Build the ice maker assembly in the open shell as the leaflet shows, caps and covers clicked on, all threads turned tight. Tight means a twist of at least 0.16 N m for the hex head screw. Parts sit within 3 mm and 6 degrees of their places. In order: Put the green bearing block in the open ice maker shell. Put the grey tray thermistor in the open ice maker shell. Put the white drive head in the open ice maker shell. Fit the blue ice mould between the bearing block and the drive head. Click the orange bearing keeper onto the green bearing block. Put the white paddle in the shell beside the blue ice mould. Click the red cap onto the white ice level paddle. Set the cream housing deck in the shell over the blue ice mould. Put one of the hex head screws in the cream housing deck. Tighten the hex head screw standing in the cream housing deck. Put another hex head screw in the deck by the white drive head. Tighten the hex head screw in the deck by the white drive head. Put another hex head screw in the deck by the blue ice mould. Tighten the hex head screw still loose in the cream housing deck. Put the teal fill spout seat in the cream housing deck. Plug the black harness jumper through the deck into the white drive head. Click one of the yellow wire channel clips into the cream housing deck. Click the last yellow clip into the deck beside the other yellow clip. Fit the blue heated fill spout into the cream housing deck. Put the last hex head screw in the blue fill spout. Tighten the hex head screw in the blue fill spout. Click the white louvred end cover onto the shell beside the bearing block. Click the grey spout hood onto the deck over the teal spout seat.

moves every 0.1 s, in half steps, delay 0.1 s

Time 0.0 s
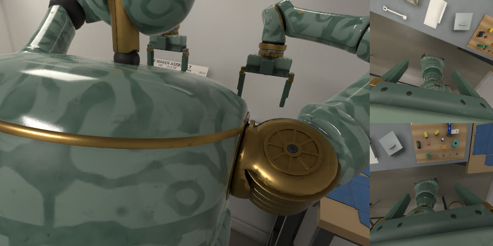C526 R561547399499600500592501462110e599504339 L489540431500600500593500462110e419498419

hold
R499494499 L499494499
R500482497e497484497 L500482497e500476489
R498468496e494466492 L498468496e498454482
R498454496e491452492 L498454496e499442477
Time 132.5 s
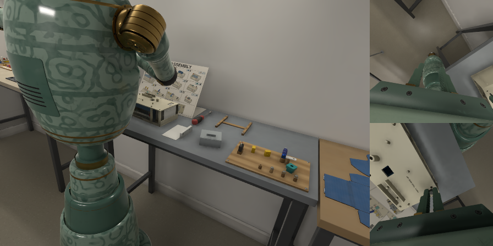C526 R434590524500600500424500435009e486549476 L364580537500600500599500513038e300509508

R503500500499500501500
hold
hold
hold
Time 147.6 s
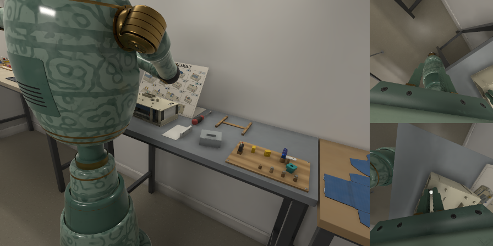C526 R435594523500600500529500596009e489547477 L364580536500600500599500513038e300509508

R497500500501622501500
R497500500501622501500
R499500501501622501500e503494503
R499500501501620501500
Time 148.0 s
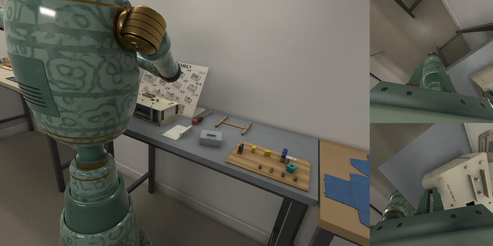C526 R435594523500600500592500539009e490545478 L364580536500600500599500513038e300509508

R499502501501622501500
R499502501500622500500
R499502501500622500500e503490503
R500502500503620500500
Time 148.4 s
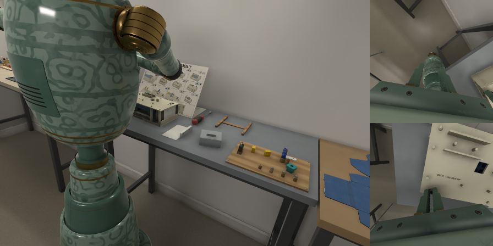C526 R434594523500600499589500455009e491543479 L364580536500600500599500513038e300509508

R501502501503596500500
R501500501500550500500
hold
hold
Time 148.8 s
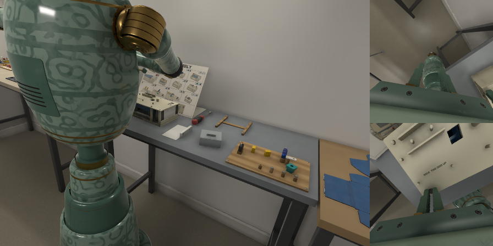C526 R434594523500600500562500421009e491541479 L364580536500600500599500513038e300509508

R501500501500498500510
hold
R500500500
hold
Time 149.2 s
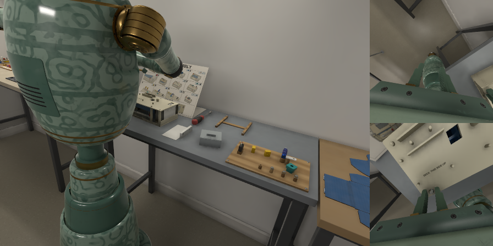C526 R435594523500600500562500422019e491541479 L364580537500600500599500513038e300509508

R500500497500492500500
R499500499500452500500
R500500500500408500500e495514493
R500500500500384500500
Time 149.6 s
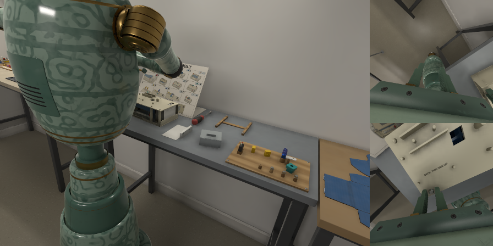C526 R434595523500600500584500446019e491542479 L364580537500600500599500513038e300509508

R500498500500380500500
R500498500500378500500
R500498500500378500500e494514495
R500500500500378500500
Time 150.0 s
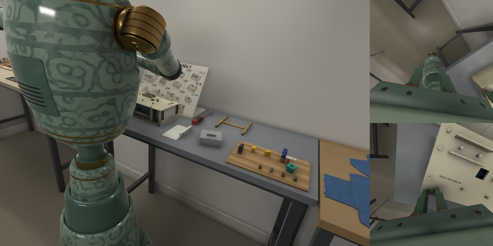C526 R434594523499600500596501530019e490545478 L364580537500600500599500513038e300509508

R500500497500378500500
R500498497500378500500
R500498500501380499500e493512493
R500500500501380499500
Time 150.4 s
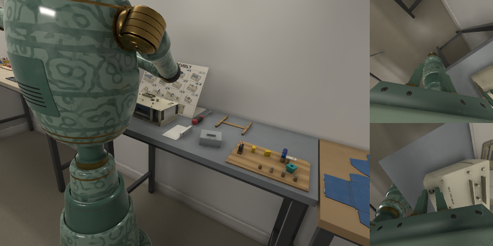C526 R434594523500600500548500588019e489547477 L364580537500600500599500513038e300509508

R500500500500378500500
R500500500500378500500
R500500500500380500500e491510495
R501500499500380500500
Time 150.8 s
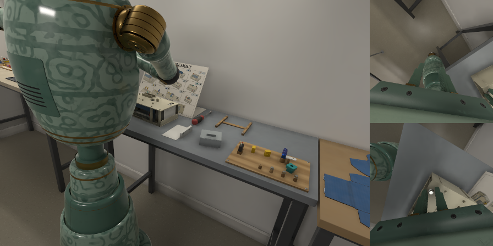C526 R434594523499600500464500593019e488549476 L364580537500600500599500513038e300509508

R501500499500378500500
R501500499501378499500e494508497
R500498500501378499500
R499498499500378500500
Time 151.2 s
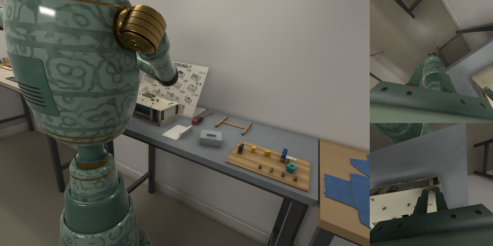C526 R435595523500600500406500533019e487550475 L364580537500600500599500513038e300509508

R499498499500378500500e493508496
R500500500500380500500
R500500500500380500500
R500500500500380500500e493508496
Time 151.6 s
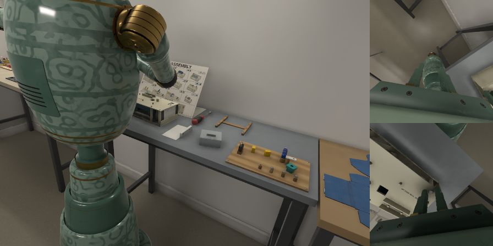C526 R434594523500600500414500449019e486552474 L364580536500600500599500513038e300509508

R500500497500386500481
R500500497500426500500
R500498500500470500500
hold
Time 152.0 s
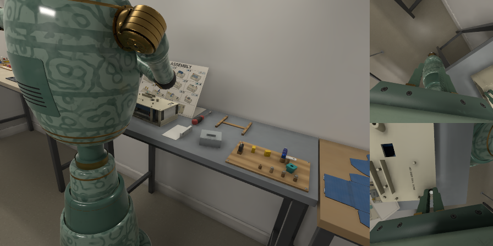C526 R434595523500600500463500407009e485553473 L364580537500600500599500513038e300509508

R500498500500508500500
R500498500500550500500
R500498500500594500500e501498501
R500498500501616499500
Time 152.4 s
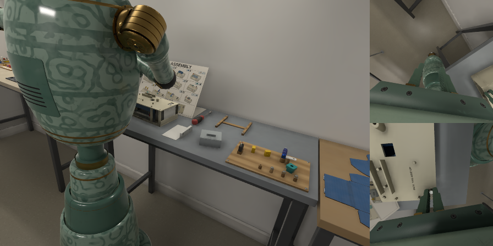C526 R434595523499600500435499424009e485552474 L364580537500600500599500513038e300509508

R500498500501620499500
R500500500500622500500
R500500500501622501500e504496501
R499500499500622500500
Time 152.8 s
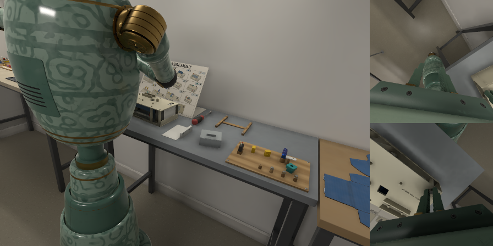C526 R435595523500600500400500490009e486551475 L364580536500600500599500513038e300509508

R499500499500620500500
R499500499500620500500
R499500499501622501500e504496501
R499500499501622501500
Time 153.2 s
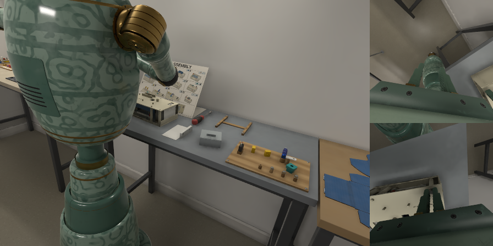C526 R435595523500600500428500570009e487549475 L364580536500600500599500513038e300509508

R499500499500622500500
R499500499500622500500
R497500500500622500500e503496503
R497500500501620501500
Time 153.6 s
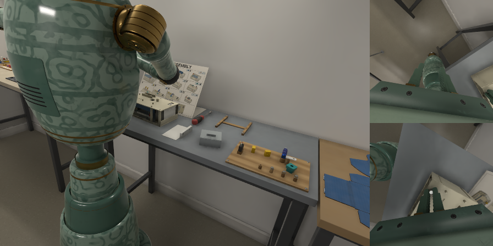C526 R435595523500600500519500598009e488547476 L364580536500600500599500513038e300509508

R499500501501620501500
R499500501501622501500
R499500501500622500500
R499500501500622500500e503494503
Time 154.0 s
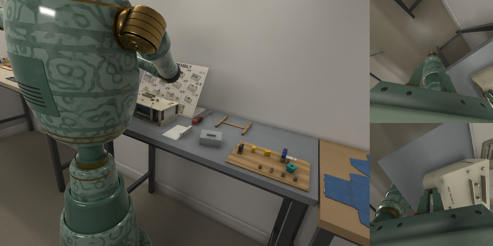C526 R435595523500600500581500558009e490545477 L364580536500600500599500513038e300509508

R499500501501622501500
R499500501503620500500
R500500500503620500500
R500500500500622500500e503492503
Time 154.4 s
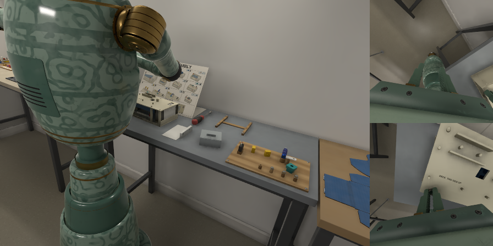C526 R434595523500600500597500476009e491543478 L364580536500600500599500513038e300509508

R501500501500614500500
R501500501500574500500
hold
hold
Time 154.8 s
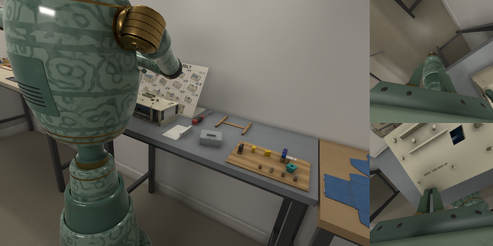C526 R434595523500600499562500422009e491542479 L364580536500600500599500513038e300509508

R501500501501500499500
hold
hold
R501500501500500500510
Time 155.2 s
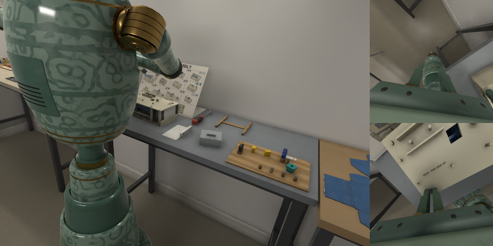C526 R434595523500600500562500421009e491542479 L364580536500600500599500513038e300509508

hold
hold
hold
R500498497500490500500
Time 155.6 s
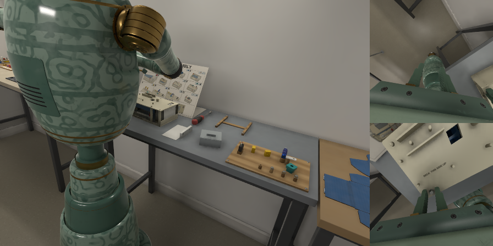C526 R435595523500600500562500421019e491542479 L364580537500600500599500513038e300509508

R499498499500450500500
R500500500500408500500
R500500500500384500500e495516493
R501498499500380500500
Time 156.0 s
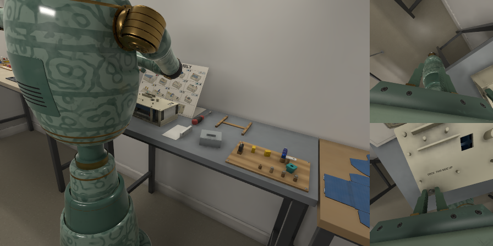C526 R434595523500600500589500455019e490544478 L364580537500600500599500513038e300509508

R500500497500378500500
R500498500500378500500
R500500500500378500500e491512495
R499500499499380499500
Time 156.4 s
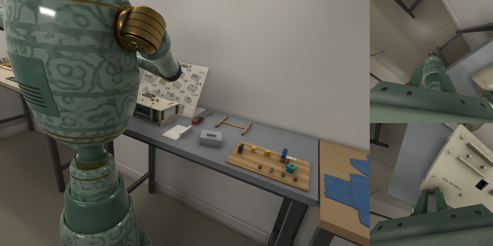C526 R435595523500600500592500540019e490546477 L364580537500600500599500513038e300509508

R499500499500380500500
R500498500500378500500e494510495
R501500499500378500500
R500500500500378500500
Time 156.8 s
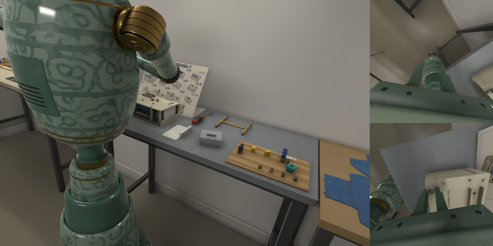C526 R434595523499600500528501596019e488548476 L364580537500600500599500513038e300509508

R500500500501380499500
R499498499501380499500e493510496
R500498497500378500500
R501500499500378500500
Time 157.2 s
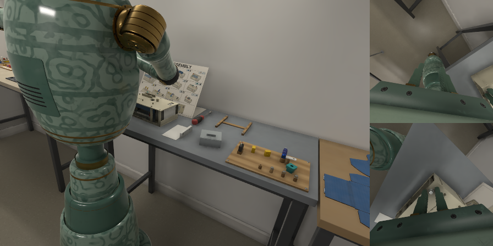C526 R434595523500600500445500583019e487550475 L364580537500600500599500513038e300509508

R501500501500378500500e494508495
R500500500500378500500
R499500499500380500500
R500498500500380500500e493508496
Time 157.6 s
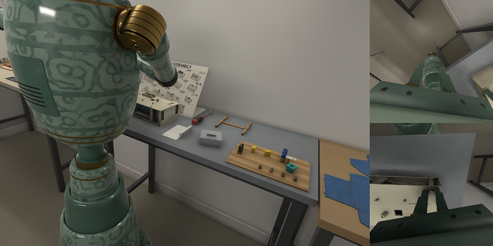C526 R434595523499600500400499500019e486551474 L364580537500600500599500513038e300509508

R500498500500380500500
R501500499501378499500
R499500499500378500500
R499500499500386500481e494506497
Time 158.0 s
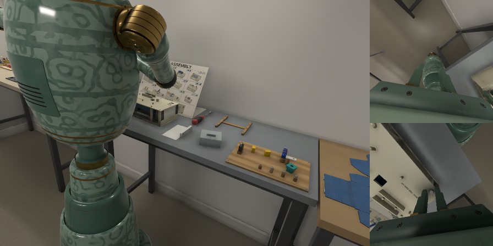C526 R435595523500600500427500431019e485552474 L364580537500600500599500513038e300509508

R500498500500428500500
R501498499500470500500
hold
R500498500500508500500
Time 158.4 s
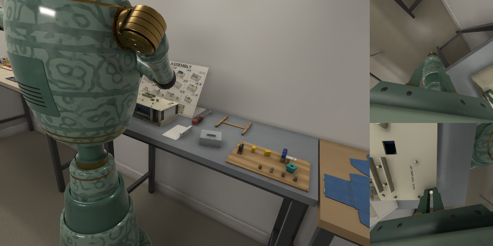C526 R434595523500600500464500407009e485553473 L364580537500600500599500513038e300509508

R500498500500548500500
R500498500500590500500
R500500500500610500500e503498500
R501500499500614500500
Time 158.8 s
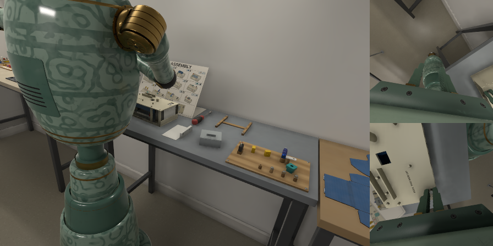C526 R434595523500600500428499430009e485552474 L364580537500600500599500513038e300509508

R501500499501616499500
R500500497501616499500
R499500499500616500500e501498501
R499500499501616501500
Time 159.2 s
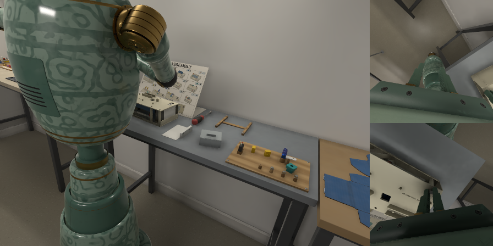C526 R435595523500600500400500505009e486551475 L364580537500600500599500513038e300509508

R499500499500616500500
R499500499500616500500
R499502499500616500500e503496500
R499502499501616501500
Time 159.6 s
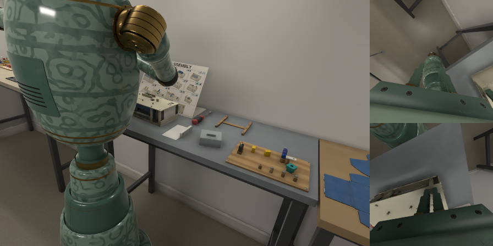C526 R435595523500600500437500578009e487549475 L364580537500600500599500513038e300509508

R499502499501616501500
R499502499501616501500
R499502499500614500500
R497502500500616500500e501498501
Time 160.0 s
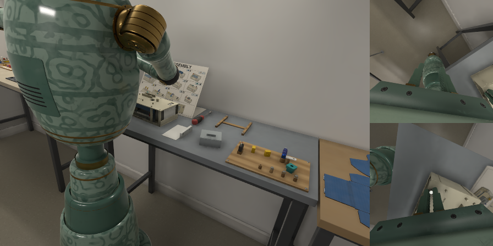C526 R435595523500600500525500597009e488548476 L364580536500600500599500513038e300509508

R497502500501616501500
R497502500501616501500
R499502501501614501500
R499504501501614501500e501496501
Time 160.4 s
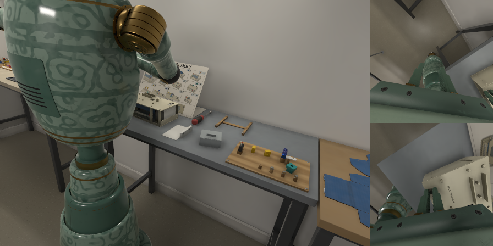C526 R435595523500600500588500547009e489546477 L364580536500600500599500513038e300509508

R499504501501616501500
R499504501501614501500
R499504501500602500500
R500504500500590500500
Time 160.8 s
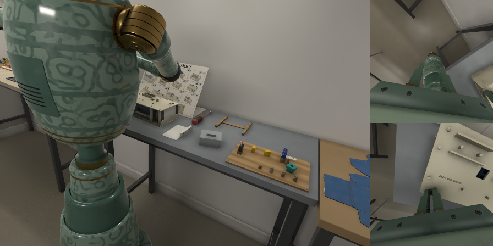C526 R434595523500600500595500470009e490544478 L364580536500600500599500513038e300509508

R501504501501578501500e503502500
R501504501501564501500
R500504500500540500500
hold
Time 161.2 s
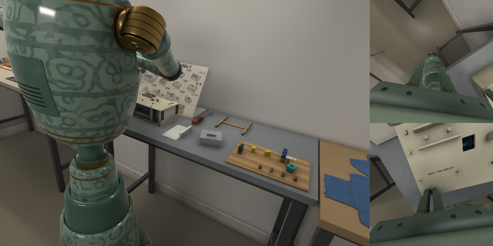C526 R434595523499600500575500434009e490544478 L364580536500600500599500513038e300509508

hold
hold
R500502500500500500510
hold
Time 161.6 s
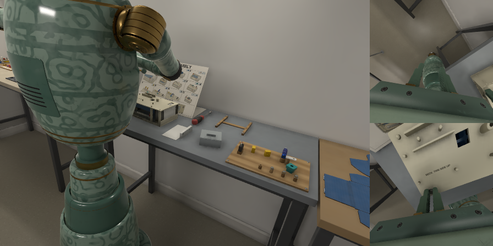C526 R434595523500600500572500431014e490544478 L364580536500600500599500513038e300509508

hold
hold
R501494499
R503482497
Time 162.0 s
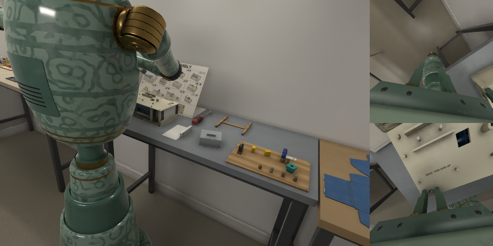C526 R434595523500600500572500431019e490544478 L364580536500600500599500513038e300509508

R518474487
R544474467500498500500
R573478448
R592484433500496500500e602500455
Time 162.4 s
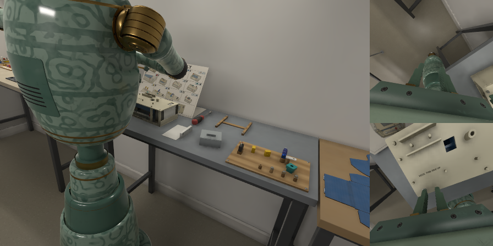C526 R442590517500600500573501432019e501542476 L364580537500600500599500513038e300509508

R602490425499494499500e605502439
R605494422e603500427
R604496420497496500500e600496418
R604498420497494500500e593496409
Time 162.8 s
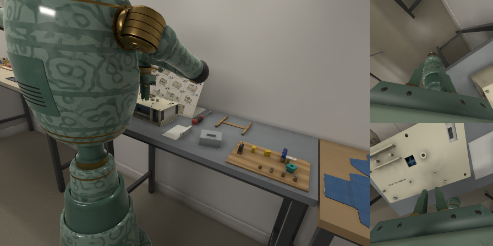C526 R464588502500600501575501434019e523542461 L364580537500600500599500513038e300509508

R606500421497494500503e585494399
R605500422499496499500e576492388
R603502421499496499500e568490380
R606502421499496499500e559482372
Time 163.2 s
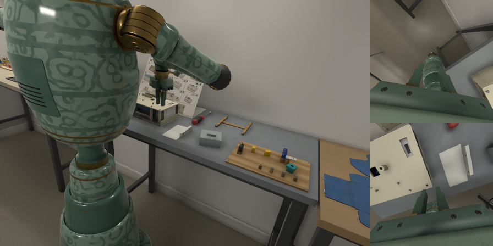C526 R485588486500600501577501437022e539540438 L364580537500600500599500513038e300509508

R606504421497496500500e549476365
R606504421499494499500
R605506422499494499500
R603506424500496500500
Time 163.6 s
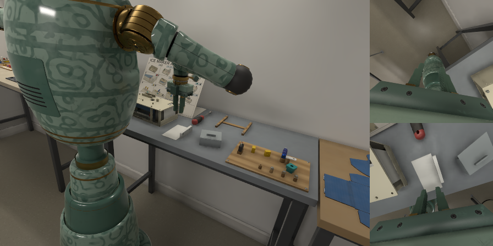C526 R507589470500600500580500440022e547534410 L364580536500600500599500513038e300509508

R605508422500496500500
R605508422499496499500
R605508422499496499500
R602508422500494500500
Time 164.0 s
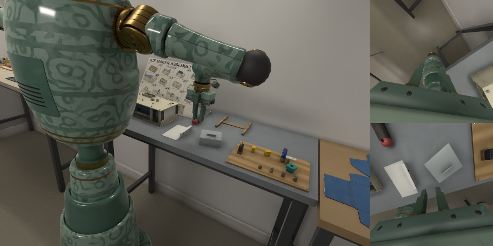C526 R531591452500600500582500442022e547518386 L364580536500600500599500513038e300509508

R602510422500494500500
R602512422
R602514422499496499500
R603514424499494499500
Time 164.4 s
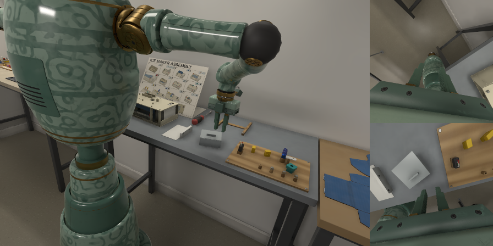C526 R550593438500600500583500444022e543504375 L364580536500600500599500513038e300509508

R602516425500494500500
R599518425500494500500
R592518430
R584520436499496499500
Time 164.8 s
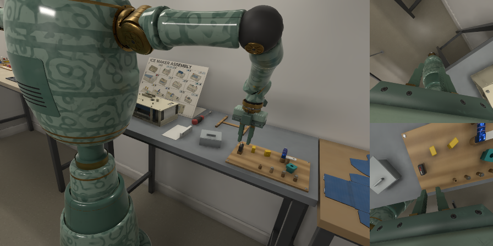C526 R570597422499600500585501447022e541499372 L364580536500600500599500513038e300509508

R574520443500496497500
R565522451
R555524458500496500500
R547528464
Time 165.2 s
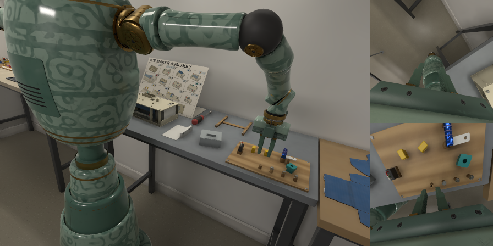C526 R586602411500600501586501450022e542502373 L364580536500600500599500513038e300509508

R533528473
R519524485
R508516494
hold
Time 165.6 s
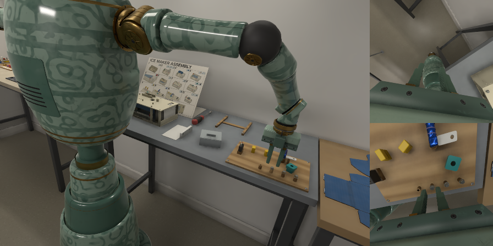C526 R590607408500600500587500450022e544507375 L364580536500600500599500513038e300509508

hold
hold
hold
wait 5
R500508500
